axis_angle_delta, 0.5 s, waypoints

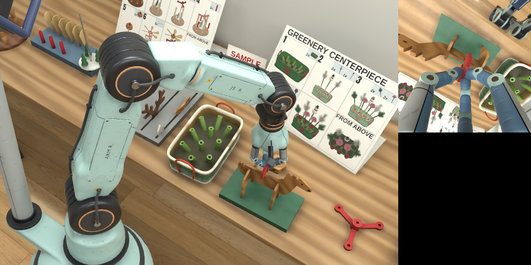R 326 -275 186, -1 -5 -100, 3 100 -5, 1, tips 0 -12 147, 6 4 145, -5 5 145. Base. Camera -354 -501 1161, 53 34 -78, 55 -84 0

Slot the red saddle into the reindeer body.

position: 0.0 0.0 -1.2; gripper: 0.6; thumb: 0.0 1.7 -0.9; index: -1.4 -1.3 -1.1; middle: 1.6 -1.4 -1.4
